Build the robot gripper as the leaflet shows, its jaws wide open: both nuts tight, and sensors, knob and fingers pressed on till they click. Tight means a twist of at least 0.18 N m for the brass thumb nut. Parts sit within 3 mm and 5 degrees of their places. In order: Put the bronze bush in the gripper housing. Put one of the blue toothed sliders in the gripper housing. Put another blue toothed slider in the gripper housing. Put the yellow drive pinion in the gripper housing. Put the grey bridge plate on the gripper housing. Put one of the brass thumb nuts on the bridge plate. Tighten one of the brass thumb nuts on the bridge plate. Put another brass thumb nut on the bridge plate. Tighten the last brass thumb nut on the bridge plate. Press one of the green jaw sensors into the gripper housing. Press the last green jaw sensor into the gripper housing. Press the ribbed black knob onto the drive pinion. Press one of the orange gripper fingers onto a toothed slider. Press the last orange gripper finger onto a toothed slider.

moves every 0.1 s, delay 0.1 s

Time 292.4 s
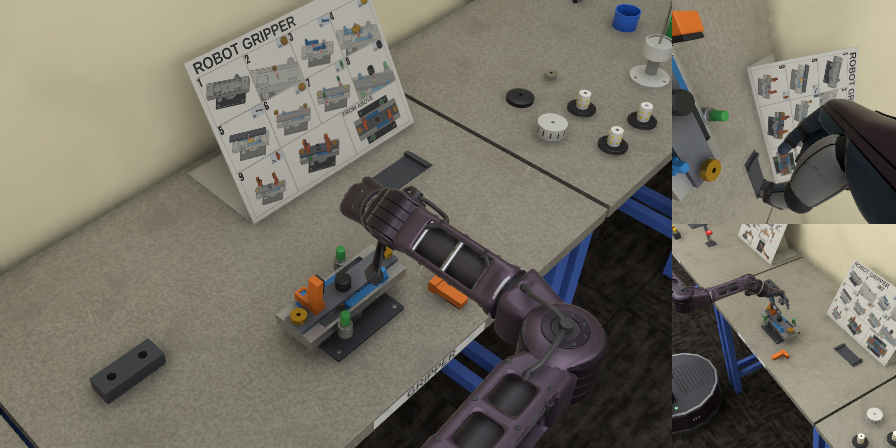C545 R517723477536577552422495562018t512518604i513561606m505537562r491534556l482533550e561687388

B495476494
R501500501 B493470492
B492465491
B491459489
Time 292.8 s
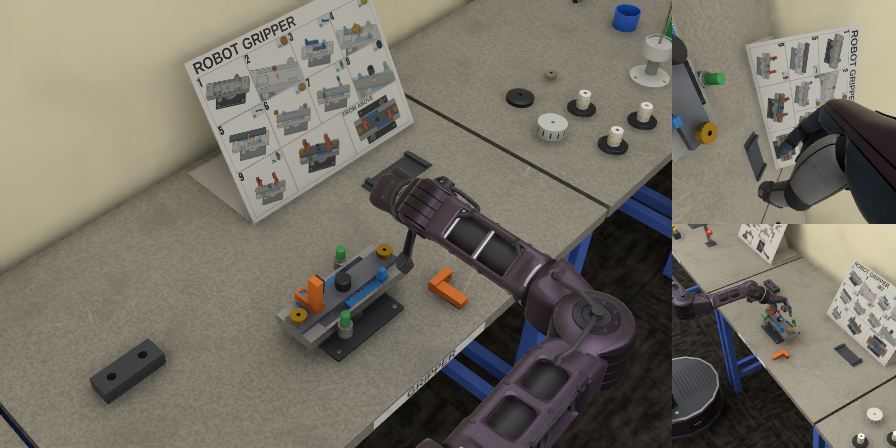C545 R532723484537577551423495564018t513518605i513561606m505537562r491534556l482533550e574687395

B490454488
B488449487
B487446486
B487443485
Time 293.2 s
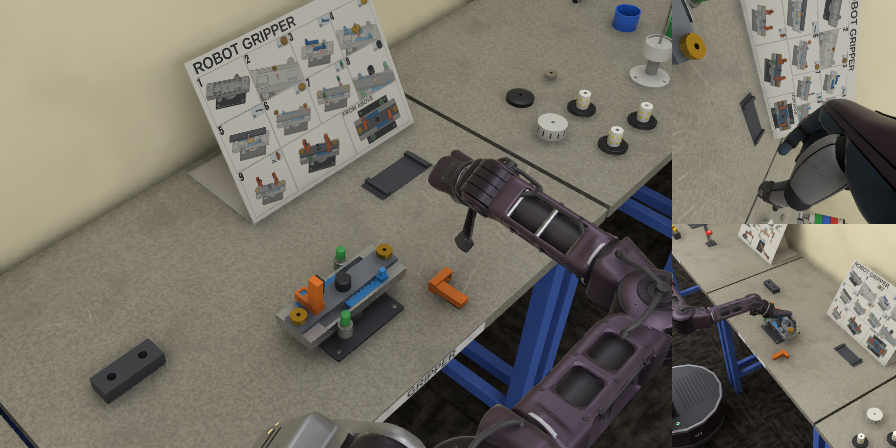C545 R556723494539578550426495567018t513518605i513561606m505537562r491534556l482533550e595687403

B487440484
B486439484
B486439484
B486438484
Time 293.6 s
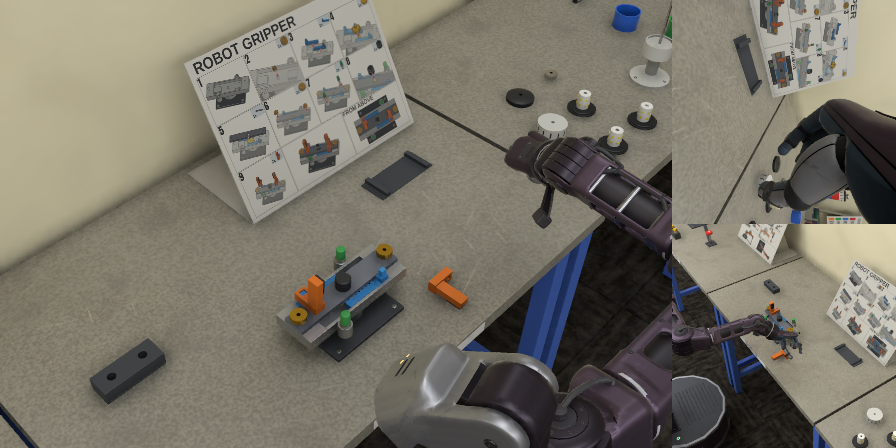C545 R583723504541578548429495570018t513518605i513561606m505537562r491534556l482533550e615687411

B486438484
B486440485
B487443485
B488447486
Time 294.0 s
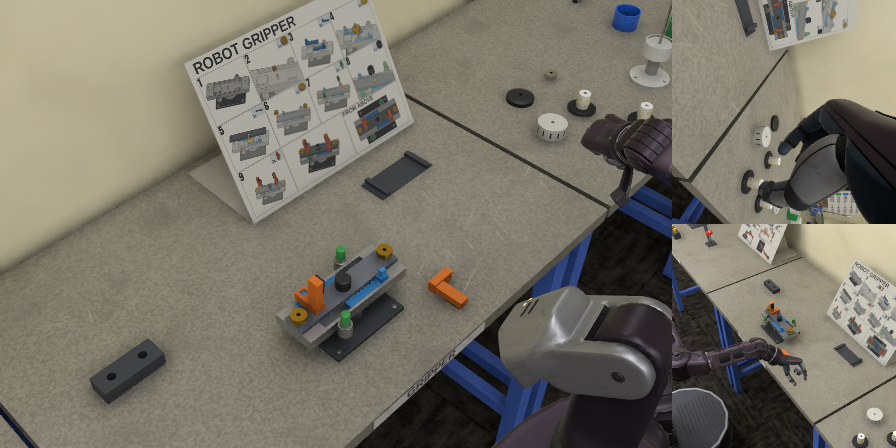C545 R615723515543578546432495573018t513518605i513561606m505537562r491534556l482533550e642687419

B488449487
B490454488
B491459489
B492465491
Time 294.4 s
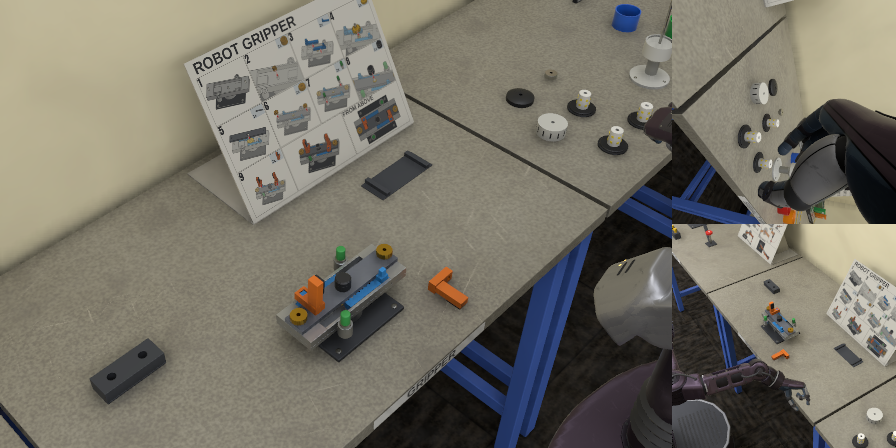C545 R640723522545578544435495575018t513518605i513561606m505537562r491534556l482533550e665687426

B493471493
B495478494
B497485496
B498491498
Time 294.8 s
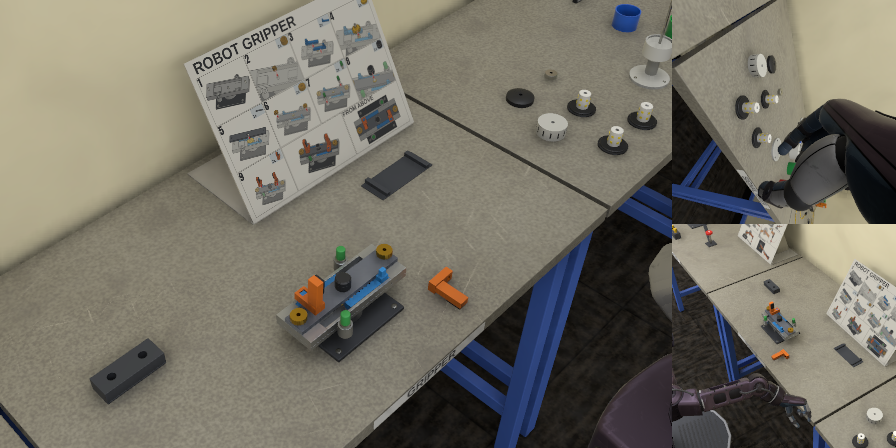C545 R654723525546578544436495577018t513518605i513561606m505537562r491534556l482533550e679687429

hold
hold
hold
R493500496500497500500
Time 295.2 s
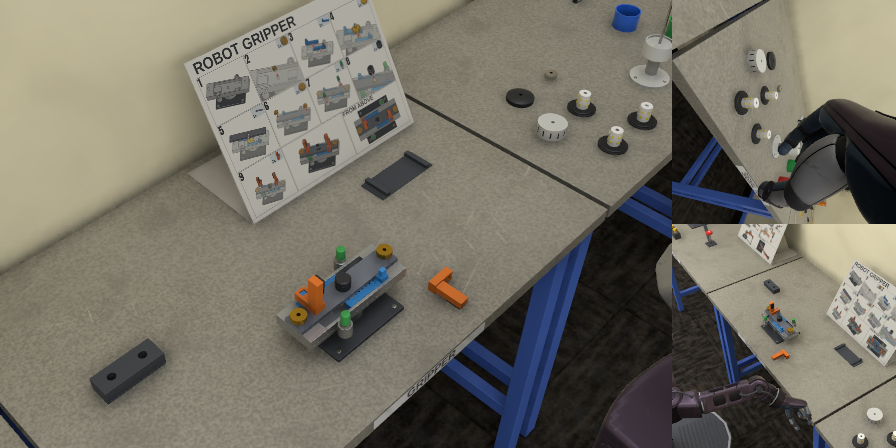C545 R656722525546577543436495577018t513518605i513561606m505537562r491534556l482533550e681687430

R486500491500493500500
R476500484500488499500
R468499479501484499500
R462500476501481499500
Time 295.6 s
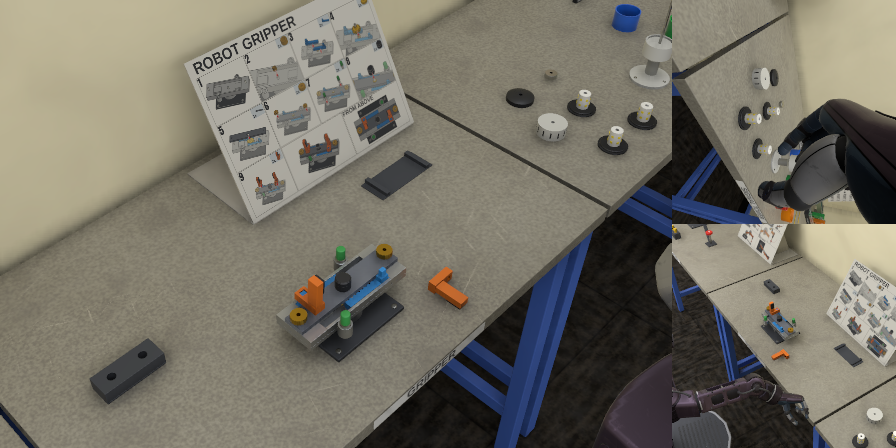C545 R648723520540577550426495567018t513518605i513561606m505537562r491534556l482533550e683686427

R460500475501480499500
R459500475500480499500
R459500475500480499500
R459500474500479499500
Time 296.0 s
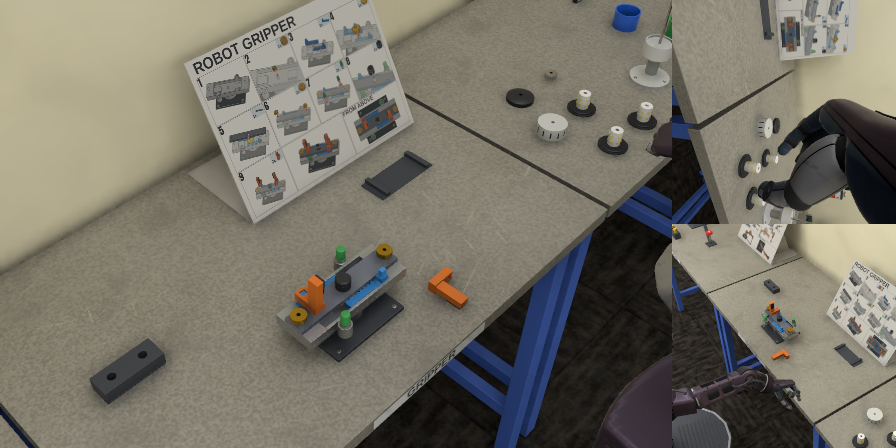C545 R632723511527576560411496545018t513518605i513561606m505537562r491534556l482533550e684685425

R459500474501479499500
R459500474501479499500
R459501475501480500500
R460500476501480500500
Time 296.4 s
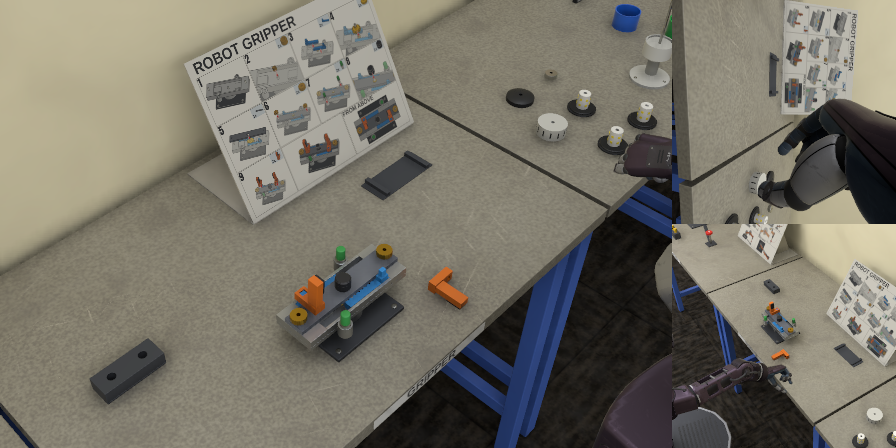C545 R618723503513575565403497522018t513518605i513561606m505537562r491534556l482533550e684685425

R460500476501480500500
R460500476501479499500
R459501475501479499500
R460501476501480499500
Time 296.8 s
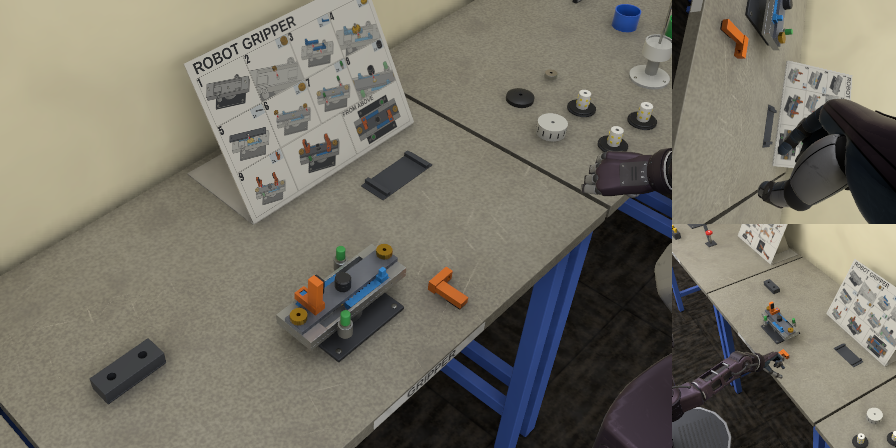C545 R602723494495573568400498495018t513518605i513561606m505537562r491534556l482533550e682686429

R459500475501480500500
R459500476501480500500
R459500476501479500500
R459501476501479500500
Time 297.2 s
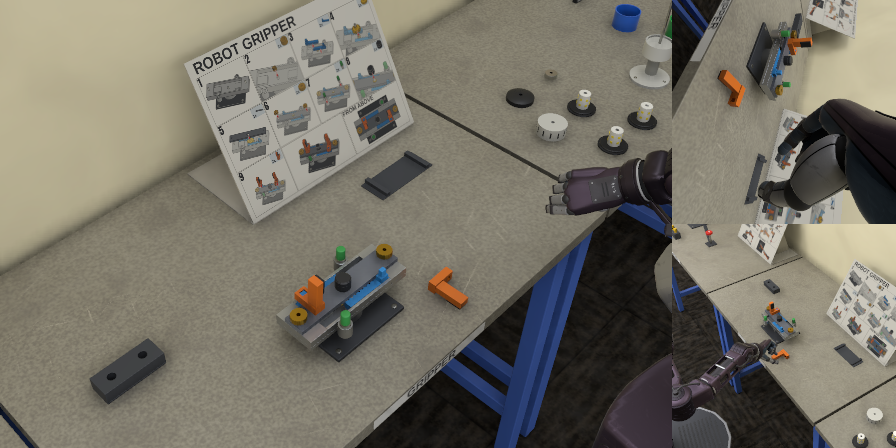C545 R584723483475572564406499465018t513518605i513561606m505537562r491534556l482533550e675690437

R460500476501479500500
R460500476501480500500e478508522
R460501476501480500500e475505522
R461508478501481501500e475508520
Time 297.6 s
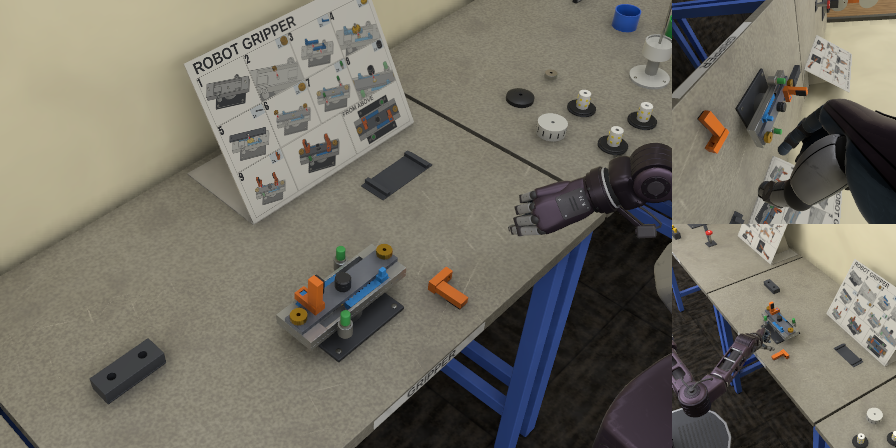C545 R570723475460572557417499444018t513518605i513561606m505537562r491534556l482533550e669693443

R465516481501483501500
R474526486501488500500
R483534492501492500500
R492539497
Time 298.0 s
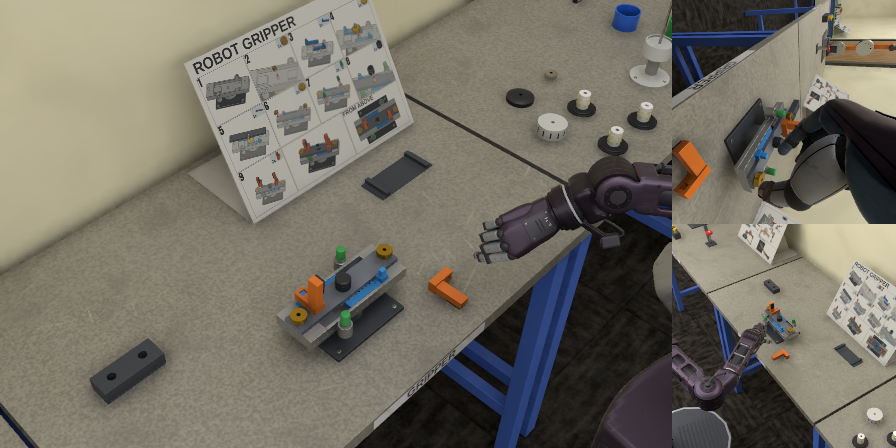C545 R557732468449571549431500427018t513518605i513561606m505537562r491534556l482533550e658699451

R496541499
R498541500
R498540500
R498533500
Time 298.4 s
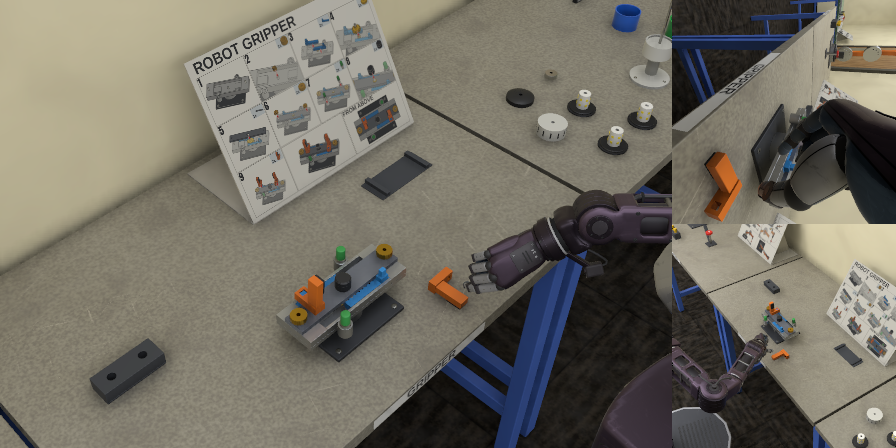C545 R556748468448571548432500426018t513518605i513561606m505537562r491534556l482533550e656705451

R499524500
R499513500500500500500
hold
R500500499
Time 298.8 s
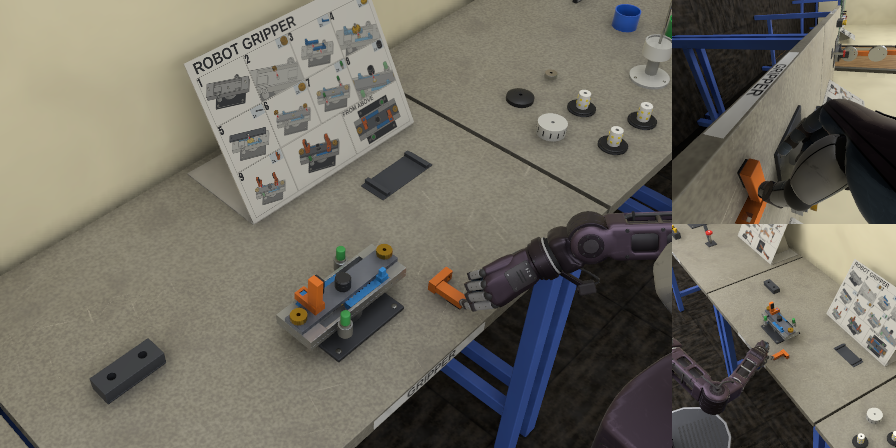C545 R555755469448570548432500427018t513518605i513561606m505537562r491534556l482533550e655708451

hold
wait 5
R497505502
R493511505500501500500
R491515506
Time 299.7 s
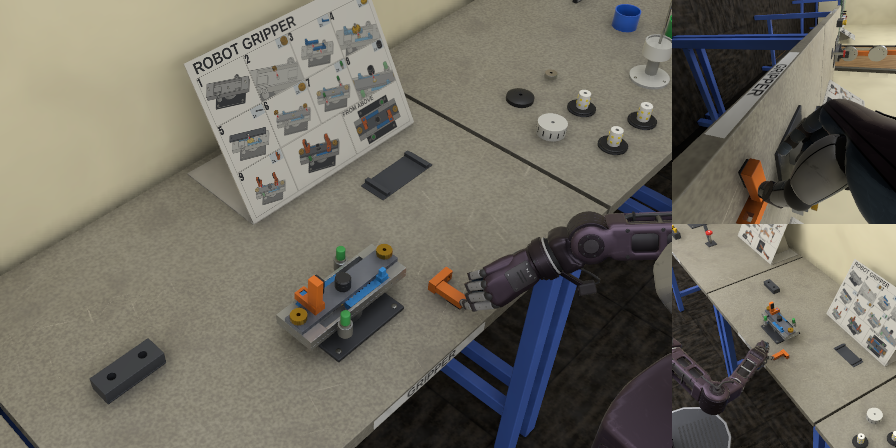C545 R555756469448571548432500427018t513518605i513561606m505537562r491534556l482533550e654709451

R491515506
R493512505
R495509504
R497504501
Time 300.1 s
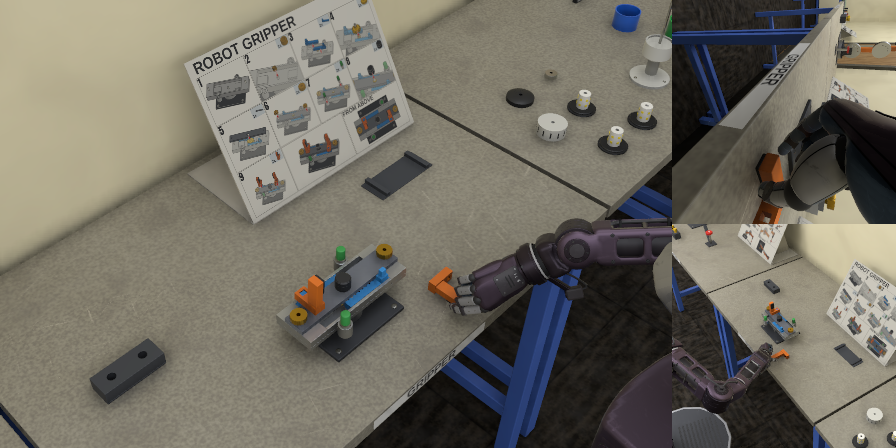C545 R552761472448571548432499427018t513518605i513561606m505537562r491534556l482533550e651711452

R498501500
hold
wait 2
Rt500506500i500494500
hold
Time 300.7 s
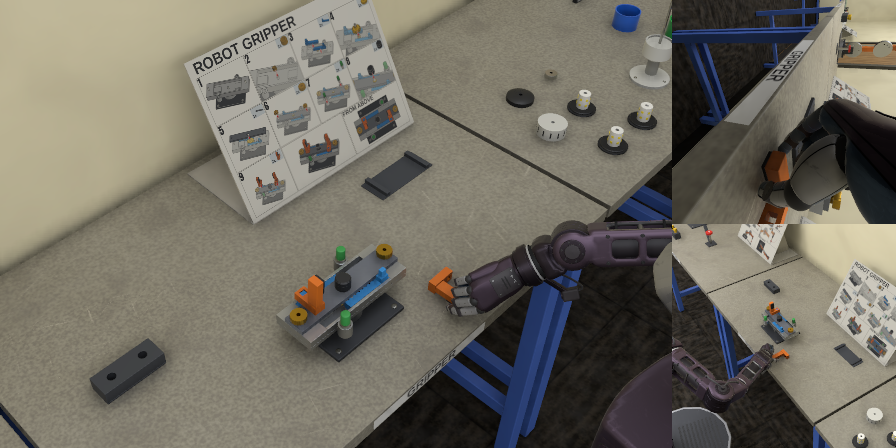C545 R551763473448571548432500427018t513518605i513561606m505537562r491534556l482533550e650712452

Rt500506500i500494500
Rt500505500i500494500
Rt500505500i501494500
Rt500503499i500496499
